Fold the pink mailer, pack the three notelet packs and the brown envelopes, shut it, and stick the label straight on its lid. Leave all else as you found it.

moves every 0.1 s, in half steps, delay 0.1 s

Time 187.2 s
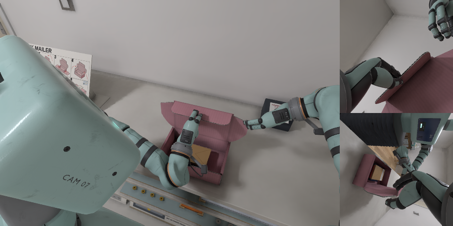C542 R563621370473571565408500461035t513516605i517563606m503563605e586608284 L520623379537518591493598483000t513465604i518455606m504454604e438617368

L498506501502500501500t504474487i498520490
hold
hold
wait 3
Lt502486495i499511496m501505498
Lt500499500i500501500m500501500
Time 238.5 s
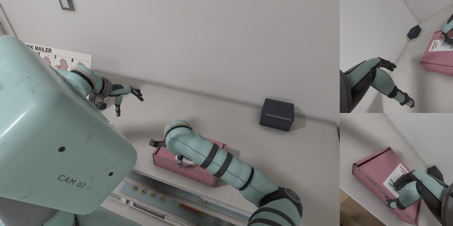C542 R507654361493599485541516590035t512516604i518563605m503562605e561628307 L461624397513598511425518436081t513510603i518411604m503410605e364581365

R511486520i500509501
R517488532i500503500
R519496535i500494500m500500499
R512508524i500491499
R507514511
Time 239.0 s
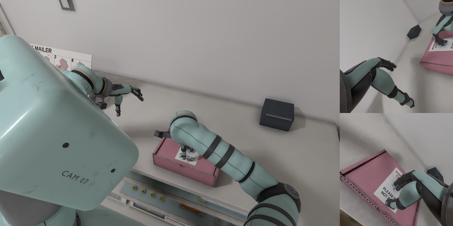C542 R511653368493598484541518589038t512516604i518569606m503563606e560627309 L461624397513598511425518436081t513510603i518411604m503410605e364581365

R504510501i500496500
R502504501
R505492506
R510484515
R516486532e488496511
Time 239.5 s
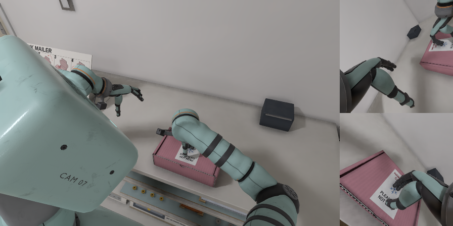C542 R512653371493599484541517590035t512515604i518563605m503563605e560627309 L461624397513598511425517436081t513510603i518411604m503410605e364581365

R517496534
R512510522
R507516512
R503510503
R501500496502502499500t500496500i500509500m500506500
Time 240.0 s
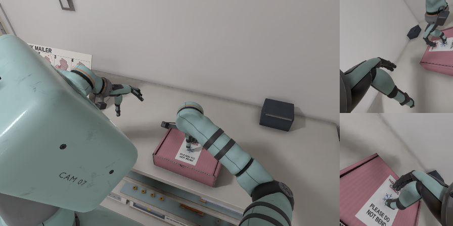C542 R515654378493599485541517590033t512515604i518559605m503562605e557627310 L461624397513598511425518436081t513510603i518411604m503410605e364581365

R500482494507500496500t500490500i500517500m500514500
R505458485517498492500t500485500i500524499m500520500
R518432468526496489500t500482500i500519499m500518500
R538422449531494488500t500482499i500512500m500516500
R568430433526490489500m500509500
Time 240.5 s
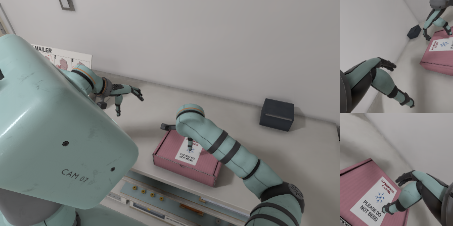C542 R518644374500600500540500592073t512498605i518584604m503583605e562626308 L461624398513598511425518436081t513510603i518411604m503410605e364581365

R587440424521486492500i500503500
R594446422521484494500e579490384
R589450426519486493500e565488380
R568460441515490492500
R543472461508494494500
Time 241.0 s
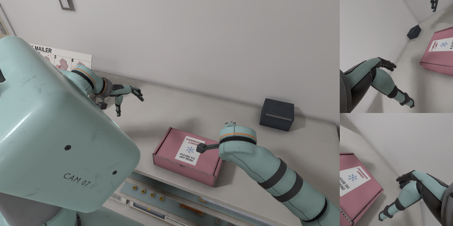C542 R541628355505597522527477593081t512489603i518589604m503589605e582622281 L461624397513598511425518436081t513510603i518411604m503410605e364581365

R520486481503496497500
hold
hold
hold
hold
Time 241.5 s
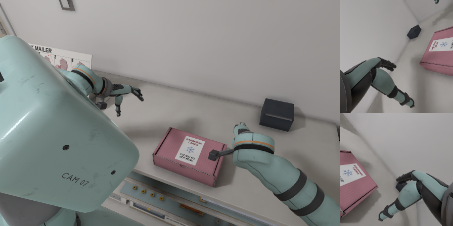C542 R545626352507597525524474593081t512489603i518589604m503589605e586620271 L461624397513598511425517436081t513510603i518411604m503410605e364581365

hold
hold
hold
hold
hold
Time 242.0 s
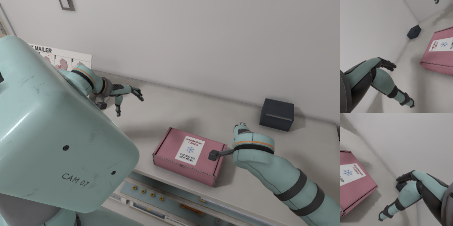C542 R545626352507597525524474593081t512489603i518589604m503589605e586620271 L461624397513598511425518436081t513510603i518411604m503410605e364581365

hold
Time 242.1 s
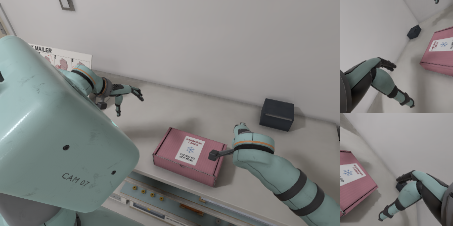C542 R545626352507597525524474593081t512489603i518589604m503589605e586620271 L461624397513598511425517436081t513510603i518411604m503410605e364581365

hold
hold
hold
hold
hold
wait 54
done
